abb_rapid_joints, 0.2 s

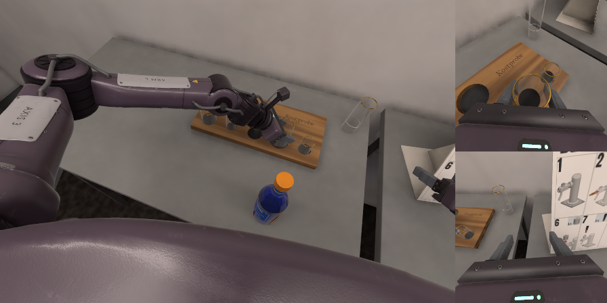R joints 83 127 -109 134 -15 -13 -97, 399 -444 157, 79 -2 -62, -3 -100 0, 76. L joints 77 26 -101 93 -26 -8 -99, 529 -104 74, 29 -66 -69, -91 -41 1, 58. Torso joints 780. Base. Head 10 60. Camera 120 9 614, 49 9 -87, 17 -98 0
T_ROB_R: MoveAbsJ [83.2,126.5,-109.1,134.2,-15.4,-13.3,-97.4], vmax, fine, tool0;
T_ROB_R: g_MoveTo 75.9;
T_ROB_L: MoveAbsJ [76.7,26.1,-101.3,92.6,-26.0,-8.4,-98.9], vmax, fine, tool0;
T_ROB_L: g_MoveTo 57.9;
Set_torso [780.5];
Set_base [0.0,0.0,0.0];
Set_head [10.0,60.1];

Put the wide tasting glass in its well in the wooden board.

T_ROB_L: MoveAbsJ [76.2,25.8,-101.6,92.1,-25.5,-8.5,-99.4], vmax, fine, tool0;
T_ROB_L: g_MoveTo 52.0;
Set_base [0.0,0.1,0.0];
